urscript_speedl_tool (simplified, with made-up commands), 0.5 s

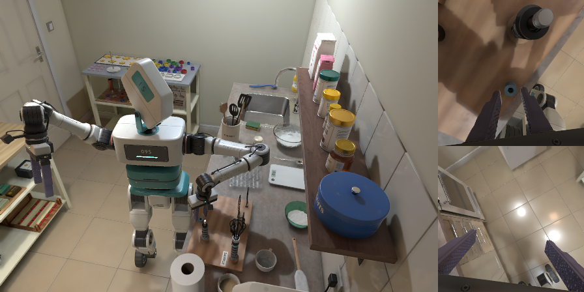R -598 784 746, -1 94 -34, -68 25 69, 128. L -45 1134 915, -8 99 13, -87 0 -49, 37. Base. Camera 1193, 2 61 79, 100 -4 0

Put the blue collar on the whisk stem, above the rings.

right: speedl(in_tool([0.000, 0.000, 0.000, 0.00, 0.00, 0.00]), a=5)
right: rq_move(0)
left: speedl(in_tool([0.003, 0.000, 0.025, 0.00, 0.00, 0.00]), a=5)
left: rq_move(181)
set_base([0.000, 0.000, 0.000])
